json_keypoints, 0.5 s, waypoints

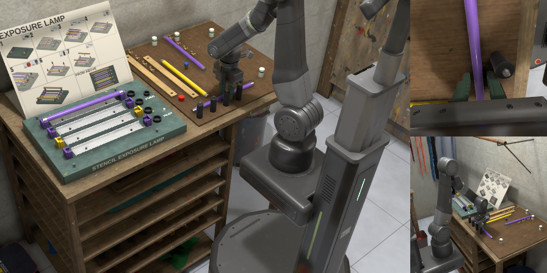R 393 4 24, 0 0 -100, -100 -1 0, 30. Base. Camera -714 1057 1135, 57 -50 -65, -62 -78 5
{"arm": {"points": [392.6, 4.4, 143.8, 417.5, 4.5, 23.8, 367.9, 4.0, 23.8]}, "base": [0.0, 0.0, 0.000]}

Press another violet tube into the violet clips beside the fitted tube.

{"arm": {"points": [393.0, 4.5, 143.4, 403.1, 4.5, 23.4, 383.1, 4.2, 23.4]}, "base": [-0.1, 0.0, 0.000]}
